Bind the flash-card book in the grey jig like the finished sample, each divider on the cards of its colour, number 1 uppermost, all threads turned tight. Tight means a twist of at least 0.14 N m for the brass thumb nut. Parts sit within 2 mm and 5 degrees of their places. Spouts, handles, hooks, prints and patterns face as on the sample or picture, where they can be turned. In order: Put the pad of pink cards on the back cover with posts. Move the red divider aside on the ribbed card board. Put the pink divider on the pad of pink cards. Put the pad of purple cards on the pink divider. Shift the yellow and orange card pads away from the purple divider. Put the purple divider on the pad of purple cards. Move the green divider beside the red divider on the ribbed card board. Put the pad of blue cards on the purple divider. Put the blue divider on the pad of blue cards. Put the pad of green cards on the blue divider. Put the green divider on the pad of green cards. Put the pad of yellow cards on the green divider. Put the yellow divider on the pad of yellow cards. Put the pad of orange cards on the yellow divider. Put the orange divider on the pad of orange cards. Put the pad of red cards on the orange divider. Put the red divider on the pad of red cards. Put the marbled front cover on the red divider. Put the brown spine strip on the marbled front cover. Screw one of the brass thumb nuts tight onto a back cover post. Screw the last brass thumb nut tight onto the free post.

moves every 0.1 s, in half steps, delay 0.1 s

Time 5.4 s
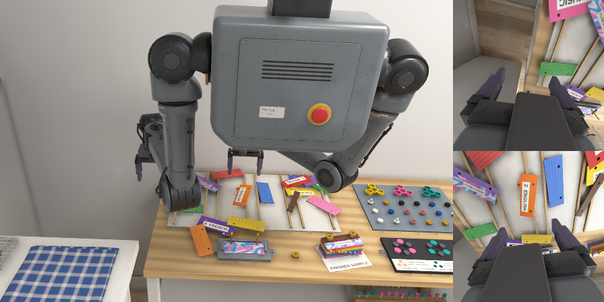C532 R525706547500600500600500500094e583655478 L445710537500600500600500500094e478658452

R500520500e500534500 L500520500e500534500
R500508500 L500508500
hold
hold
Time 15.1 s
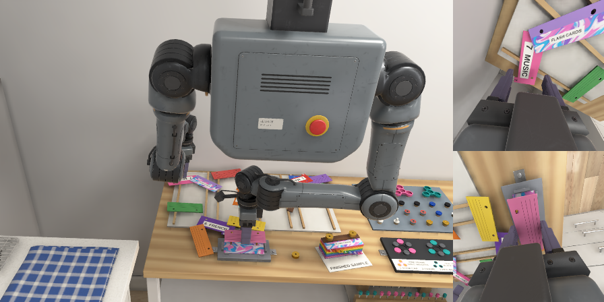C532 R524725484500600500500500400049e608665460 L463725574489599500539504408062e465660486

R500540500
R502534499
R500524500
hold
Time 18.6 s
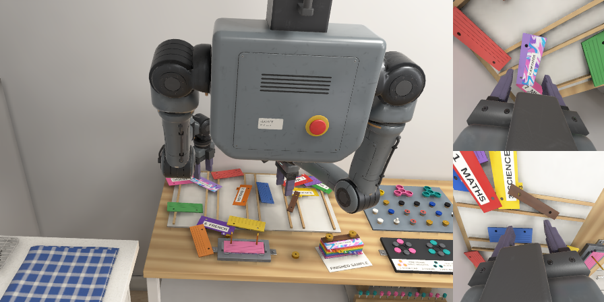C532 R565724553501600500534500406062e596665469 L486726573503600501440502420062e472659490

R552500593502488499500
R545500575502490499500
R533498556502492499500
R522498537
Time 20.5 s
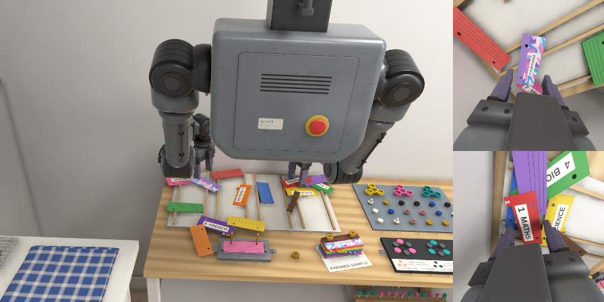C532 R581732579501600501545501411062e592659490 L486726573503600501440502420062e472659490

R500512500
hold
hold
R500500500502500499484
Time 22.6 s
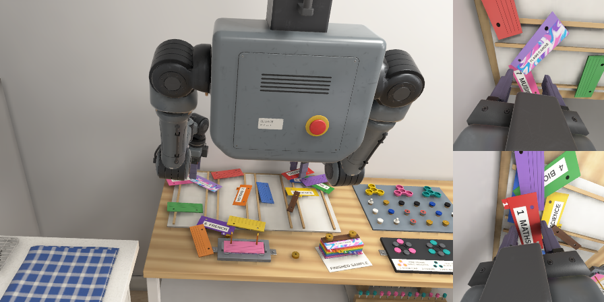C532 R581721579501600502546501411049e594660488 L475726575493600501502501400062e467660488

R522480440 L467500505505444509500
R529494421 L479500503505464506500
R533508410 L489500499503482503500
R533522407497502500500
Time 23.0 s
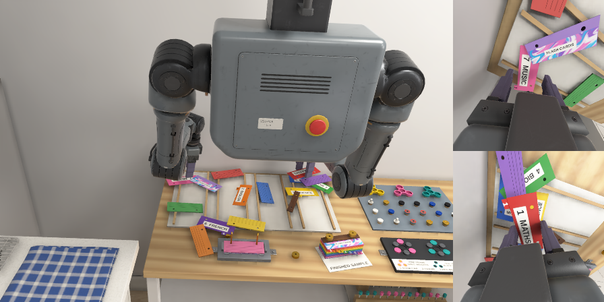C532 R585717567501600502546501411049e597663477 L469726577487599501538505408062e465660488

R533540410
R529554415500500500505 L501500502
R523560435500500500500
R514558458
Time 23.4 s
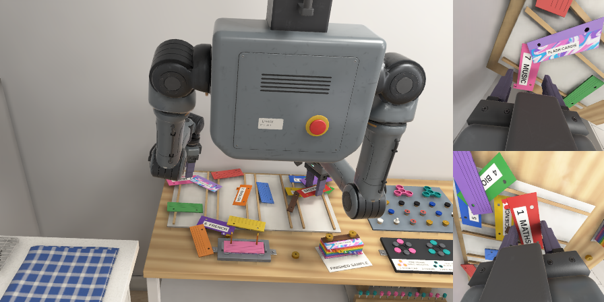C532 R593727545500600501546501411049e599665454 L469726577487599501540506408062e465660488

R507546483
R502532496
R500516500
hold
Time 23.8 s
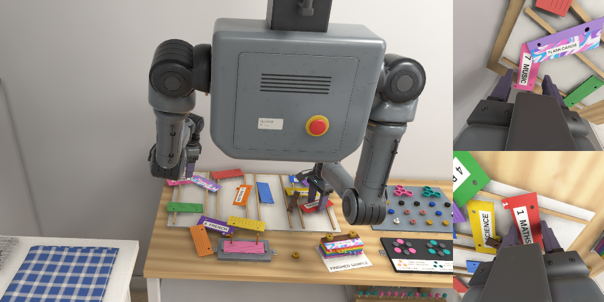C532 R594736542500600500545500411049e597665453 L469726577487599501539506408062e465660488

hold
R500500500
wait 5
L496500498
L490502495
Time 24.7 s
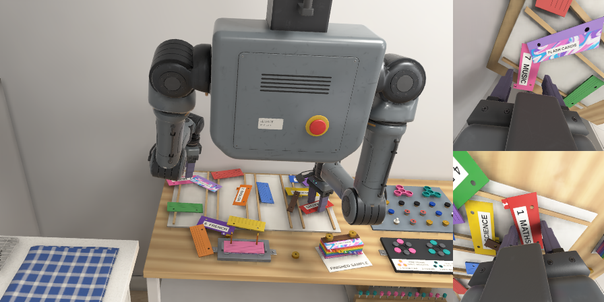C532 R594736542500600501545500411049e597665453 L469726577487599501539506408062e465660488

L479510492499500498500
L472520490
L476532491499498498500
L485540495
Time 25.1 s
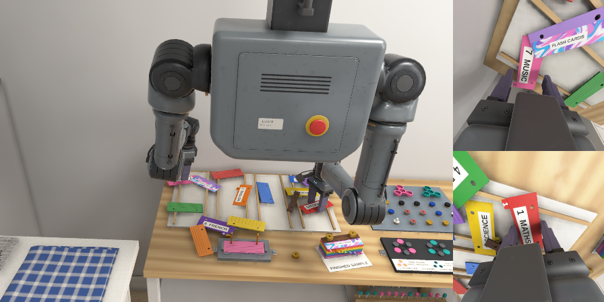C532 R594736542500600501545500411049e597665453 L464731575488599500540504408062e463660487

L490534498
L494522500
L500512500
hold
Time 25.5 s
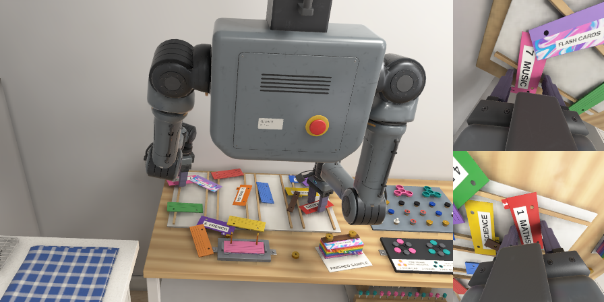C532 R594736542500600501545500411049e597665453 L462736574488599499540504409062e462659488

L502504499500500500483
hold
hold
hold
hold
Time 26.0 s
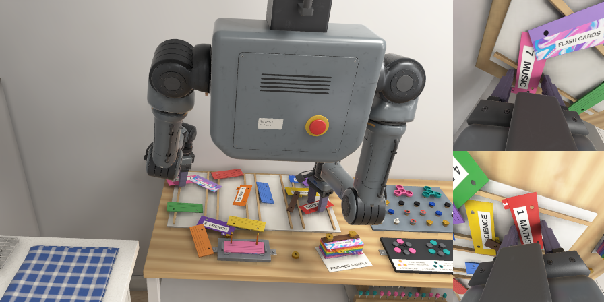C532 R594736542500600501545500411049e597665453 L463736574488599499540504408049e462659488

hold
hold
L499504498500500500495
hold
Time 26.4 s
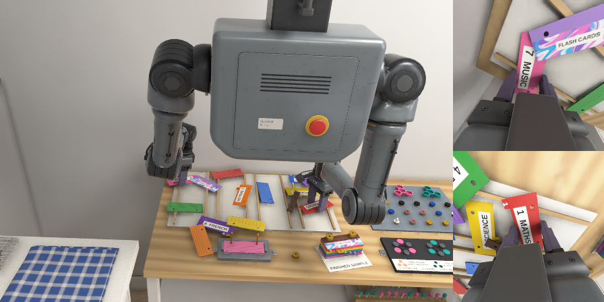C532 R594736542500600501545500411049e597665453 L463736575488599499540504409049e462659488

hold
R500500500500500500513 L500502497
L500500497
L499496498
hold
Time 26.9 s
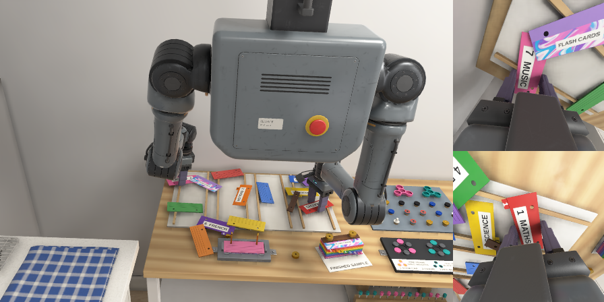C532 R594736542500600501545500411049e597665453 L463736574488599499540504409049e462659488

L495496504
R500498500 L491498511
R500488500 L483498517
R500476500 L477496523
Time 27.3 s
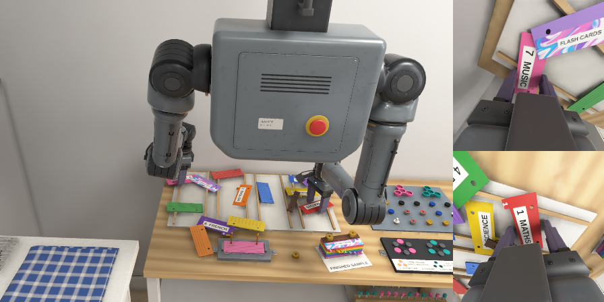C532 R594736542500600501545500411062e597665453 L461735575488599499540504409049e462659489

R501462504500494500500 L474496525
R501456507500484500500 L476496524
R503462516500470500500 L482496519
R506474522498456501500 L486496512
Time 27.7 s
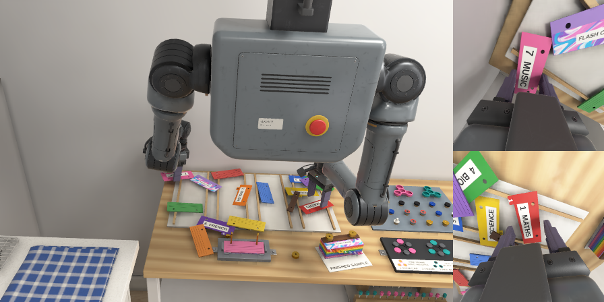C532 R594728542500600501550500414062e599665452 L456734580488599499540504409049e460656495

R508486530498438501500 L492492507
R507496539499422498500 L497484503
R510500545499410498500 L503468497501498502500
R512498550500402500500 L508456491500494500500
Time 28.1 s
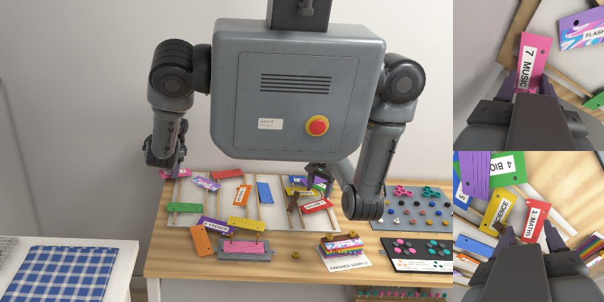C532 R596725549500600500583500445062e598665458 L454732582488599499540504408049e460655496

R510500550500398500500 L514452482502486499500
R510500550500396500500 L523458472503476497500
R512500550498398501500e507490568 L536474453504464499500
R514500549498398501500e514486573 L548488436504452499500
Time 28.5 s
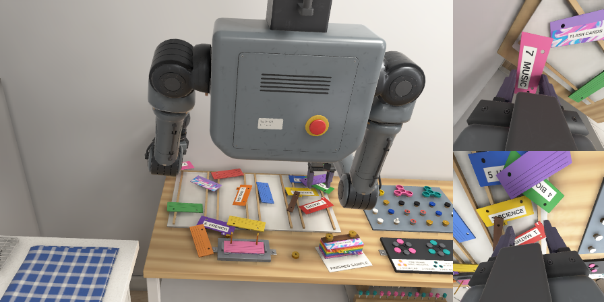C532 R598725560500600500598500519062e598664470 L457722578489599500550505413049e464659489

R512498550500398500500 L560496423506438498500
R511498549501398502500 L568500411506428498500
R511500549500398503500 L573502401507422496500
R511500549500400500500 L577502397506420495500
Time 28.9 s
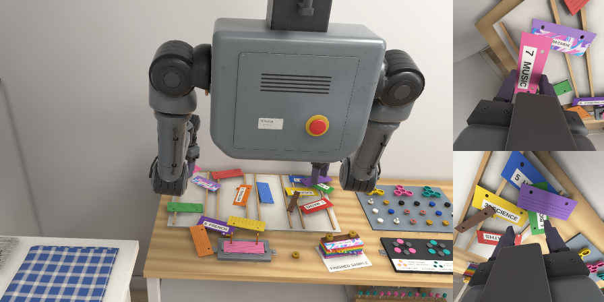C532 R601725571500600500556500583062e603661486 L470720562490600500583508444049e468664472

R510498545500408500500 L577502397506418495500
R509498540500418500500 L579502399505416496500
R506500532501434502500 L579502396505416496500
R506500524501450502500 L577500397503416495500
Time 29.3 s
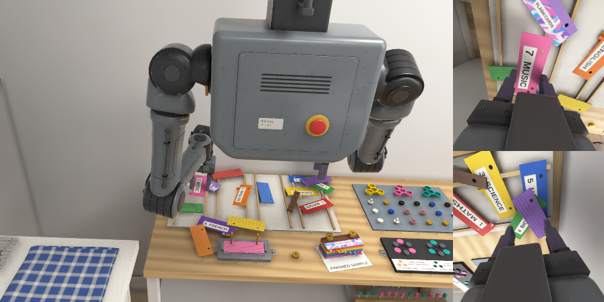C532 R603725582500600499483501598062e613651503 L489721537494600500599506512049e463664449

R503500516500468500500 L577502397503416495500
R501500510500482500500 L580502397503416495500
L579500399502416496500
R500500500500498500500 L577500400502418496500
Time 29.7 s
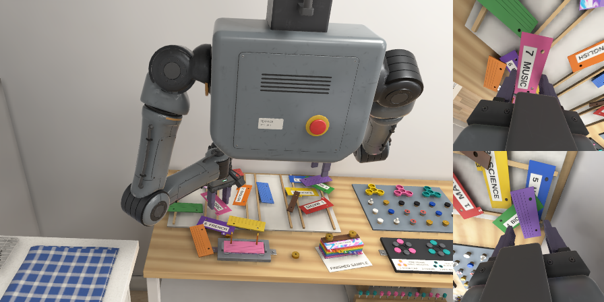C532 R604725585500600499462501593062e615649507 L504721516497600501578502563049e455661444

L574500406502422496500
L568500414500428494500
L557500429499440496500
L545500442500452497500
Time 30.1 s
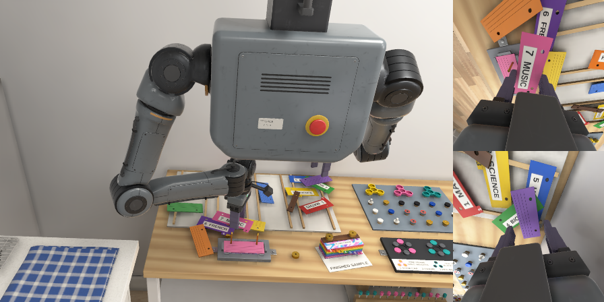C532 R604725585500600499461501592062e615649507 L522721493500600501524499597049e447660453

L531500459499466498500
L520500474499478498500
L514500485499488498500
L506500495500494500500
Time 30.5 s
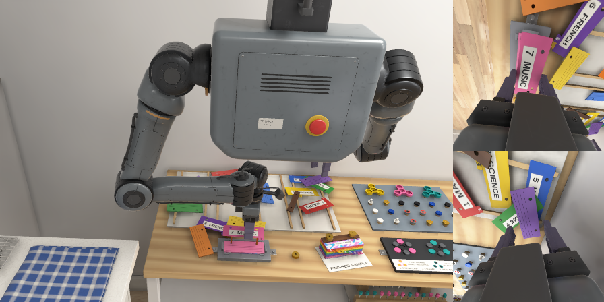C532 R604725585500600499461501592062e615649507 L528721485501600500502500600049e447660457

hold
hold
L500500500
hold
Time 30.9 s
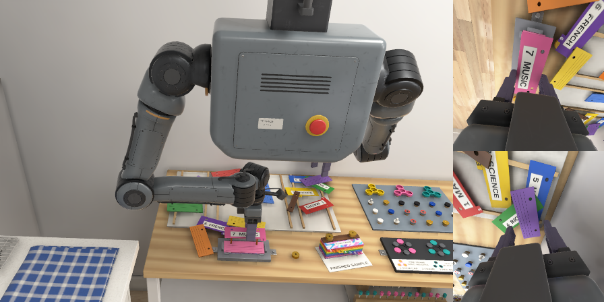C532 R604725585500600499461501592062e615649507 L528721485501600500499500600049e448661458

hold
hold
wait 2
R496502498
R492506497 L499502498503500500500
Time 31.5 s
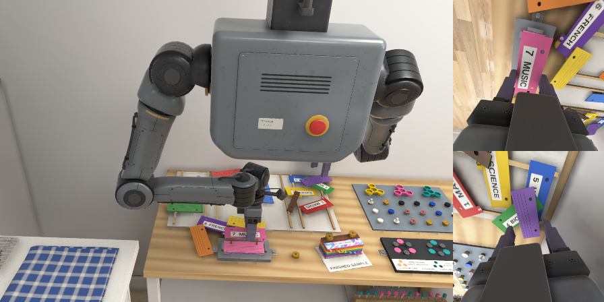C532 R604725585500600499461501592062e615649507 L528721484501600500499500600049e448661458

R486518493 L499506498
R482530492 L499510498
R486538493 L503514497
R495538497 L502518499
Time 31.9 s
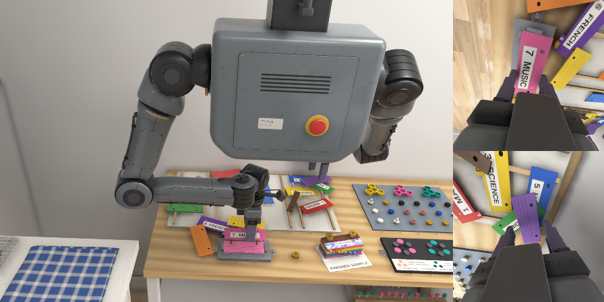C532 R601729584500600499461501592062e615649506 L528722484501600501499499600049e448661456

R501528502 L501526502502500499500
R501516502 L500534503
L499540498
L499542498
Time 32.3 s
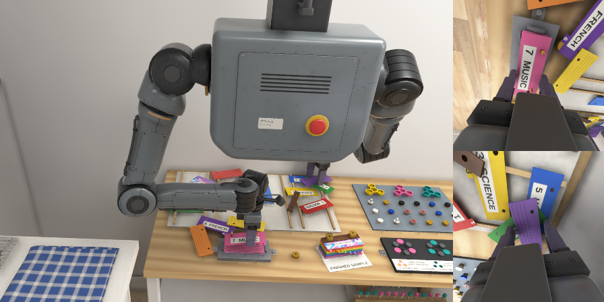C532 R601735584500600499461501592062e615649507 L529728485502600502499498600049e452661447

L497534497500500503507
L497520497
hold
hold
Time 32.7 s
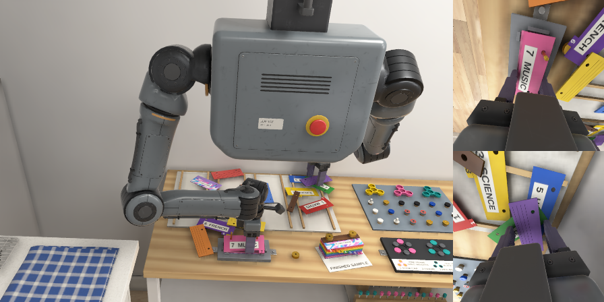C532 R601735584500600499461501592062e615649507 L528734484501600502500498600045e455661443

hold
hold
hold
R499502498500500500484
hold
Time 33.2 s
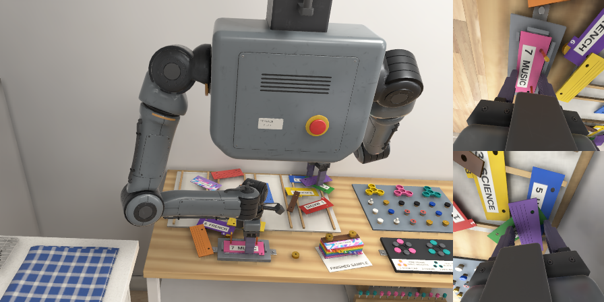C532 R601735584500600499461501592062e615649507 L528734484501600502499498600046e455661443

hold
hold
hold
R500500500500498500495
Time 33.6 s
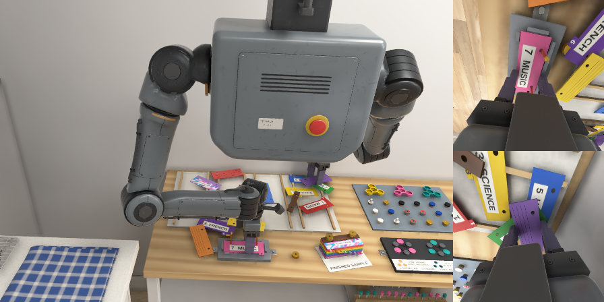C532 R600735583500600499461500592050e615649507 L528734484501600502499498600046e455661443

hold
hold
R501496502500500500504 L500500500500500500516
R500490500
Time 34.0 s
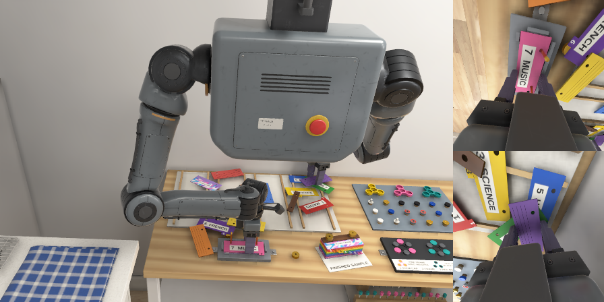C532 R600735583500600499461501592049e615649507 L528734484501600502499498600046e455661443

R499474498
R496460495501502502500
R489448488503502500500
R480446477504502499500 L500498500
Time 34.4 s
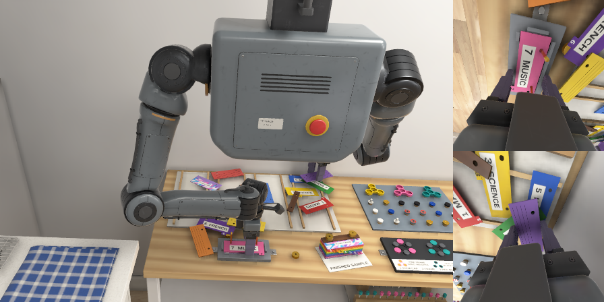C532 R599726582500600501461499592049e614651504 L528734484501600502499498600062e455661443

R468458464504504499500e458534455 L500488500
R457472448504506499500e438542435 L498474501
R444486430504508499500e430544415 L494460502
R434496416502510499500e436536407 L487452503
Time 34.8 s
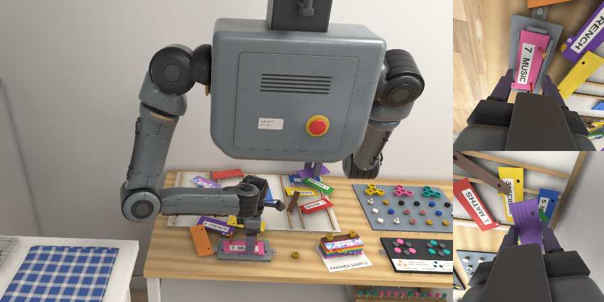C532 R592719574500600505465496593049e606657495 L528730484501600502499498600062e453661446

R427500407500510500500e444528406 L471456509
R421500401500510500500 L452466518
R420502397498512501500 L427480527
R419504396498512501500 L410492534497500500495
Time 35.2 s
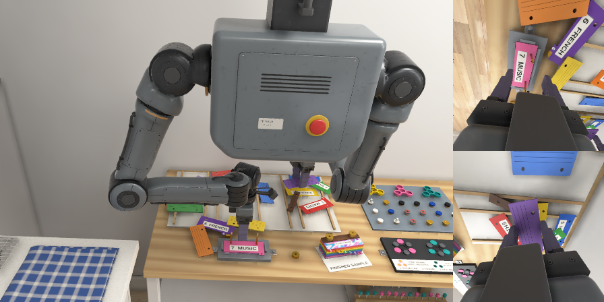C532 R576719553501600506472495596049e594664474 L520721488501600502499498600062e444659454

R419502398498512501500 L400500540
R421502399498512501500 L394502543
R421502399500512503500 L391502545
R420502397501512502500 L388502545501500502495
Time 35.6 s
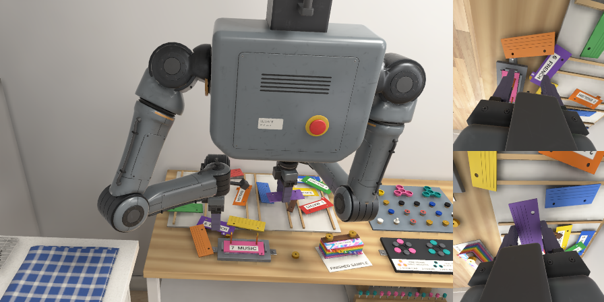C532 R558719530501600505481495598049e593665456 L498720497501600500499500600057e447655430

R420500397500512500500 L388502542500500503500
R420500400498512501500 L393502541500500503495
R420502403498510501500 L403502538
R425502406498510501500 L422502529
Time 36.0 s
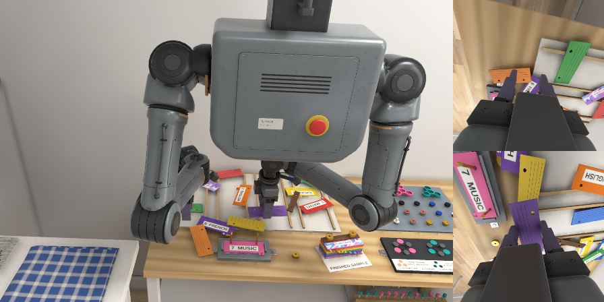C532 R540719508501600506491495599049e602664449 L474720506501600500499500600047e467655420

R433502415498510501500 L446502521
R441502427498508501505 L468502512
R455502443498506501500 L487502506
R469502458496506501500
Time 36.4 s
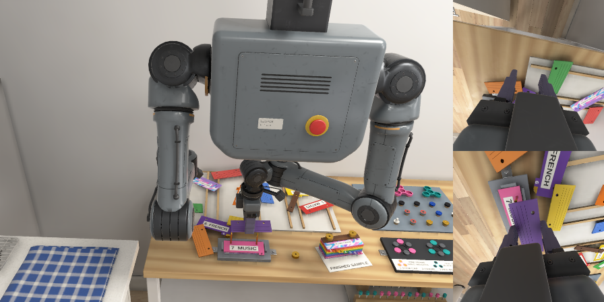C532 R525720488501600505498495600049e604665453 L464721510501600501499499600047e476657424

R483504475493504501500
R491506487491502502500 L500500500
R496504495
hold
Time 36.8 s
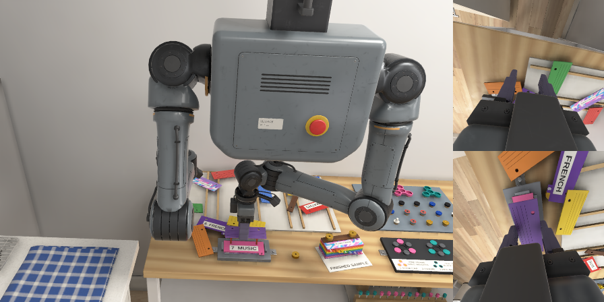C532 R522721484500600500500500600049e601664450 L464721510500600501499499600047e476657424

hold
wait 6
R502500499
R500502497
R499506496
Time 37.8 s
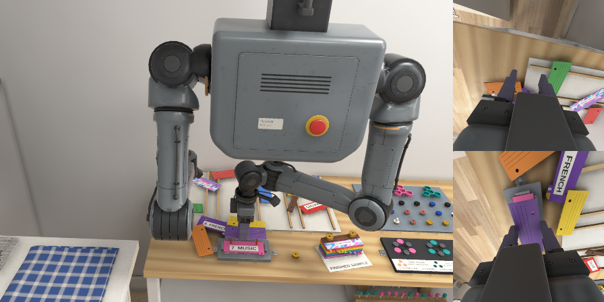C532 R523721485500600500500500600049e601664450 L464721510500600501499499600047e476657424

R499510498
R500512500
R502516499
R500524500
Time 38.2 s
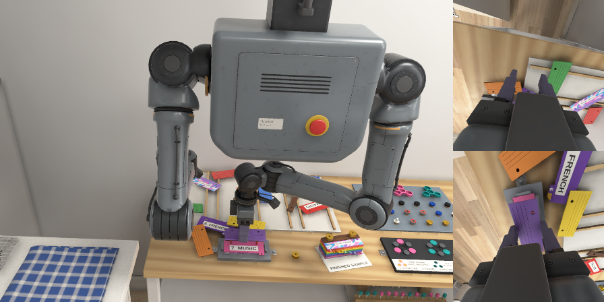C532 R523723484500600500500500600049e602665452 L464721510500600501499499600047e476657424

R500534500
R500540500
R500542500
R500530500
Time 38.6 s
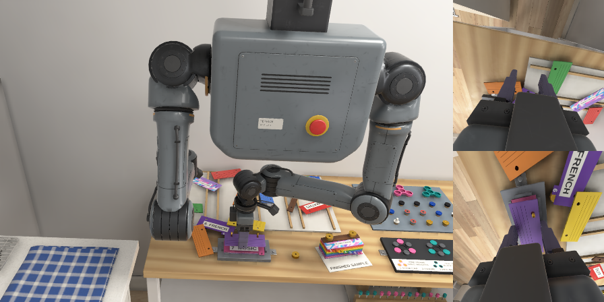C532 R523729484500600500500500600049e604665459 L464721510500600501499499600047e476657424

R500518500
R500508500
hold
hold
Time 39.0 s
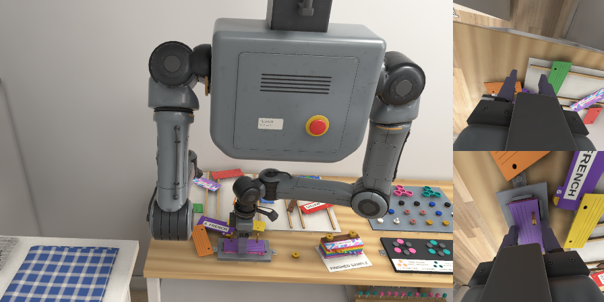C532 R523734484500600500500500600049e605665463 L464721510500600501499499600047e476657424

R500500500499500498513 L505502496500506500500
L511504491500516500500
L525510480503536500500
L541518471508558501515
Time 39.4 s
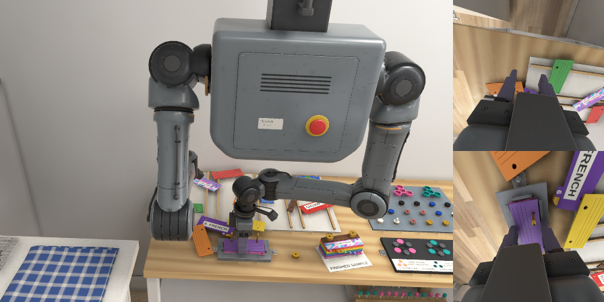C532 R523734484500600500500500600050e605665462 L465721509500600500505500600047e476657423

R502498499 L553524461508574501500
R502496499 L558524457510582502500
R498488501 L557518458511584504500
R498476507501502502500 L559512458510582505500
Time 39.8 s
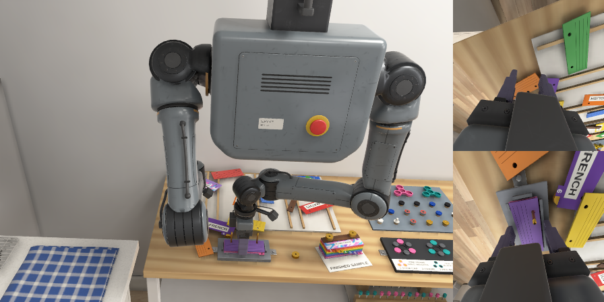C532 R523733484500600500500500600062e604665461 L477726500501600507561493579057e484647408

R503468524501506502500 L553506461510576505500
R507466550500510500500 L545502466510566505500
R514474576500516500500 L532500479505542503500
R518486596500520500500 L515498490503520503500
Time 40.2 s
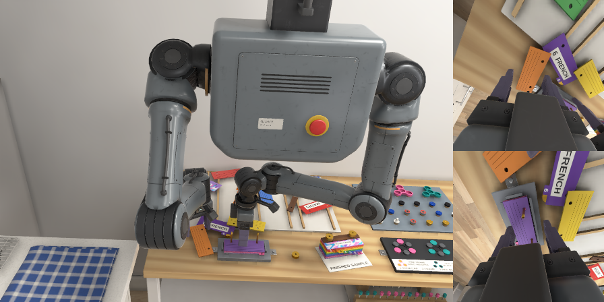C532 R524727492500600500506500600062e601665456 L488728491503599513593493536062e468642402

R519494598501520502500 L507498499
R515498583501516502500 L503500500500502500500
R509500553500512500500
R503500527
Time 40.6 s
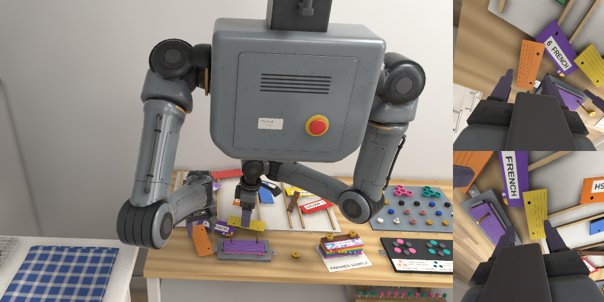C532 R527726509499600500518500598062e596665458 L489727491503599514595493530062e465642402

R501500510
hold
hold
hold
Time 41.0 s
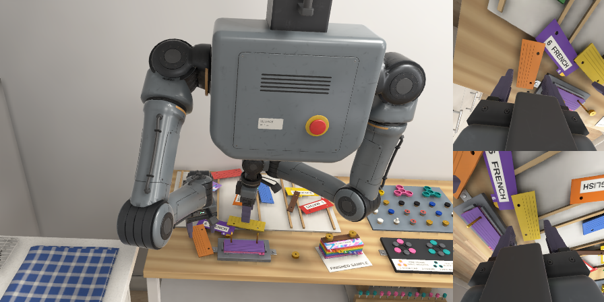C532 R528726513499600500521501598062e595665460 L489727491503599513595493530062e465642402

hold
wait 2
R500504500 L500504500
R500510500498500501500 L498510501502500499500
R502522499 L500522506
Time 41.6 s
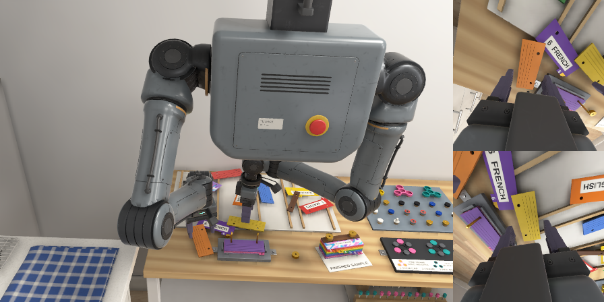C532 R528727513498600499521501598062e595665460 L489728491503599514595493530062e467642402

R500534497498500501500e511500528 L501536504
R500538500e513498533 L501540507
R498534501 L501536507
R499522498 L501524502
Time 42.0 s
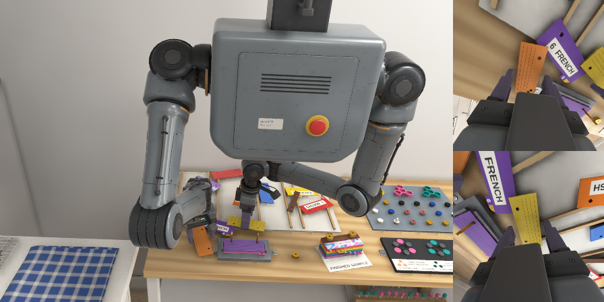C532 R527734513498600499521501598062e599665466 L489736493503599514595493530062e471645404

R500510497 L500512500
hold
hold
R500500500500500500484 L500500500500500500484
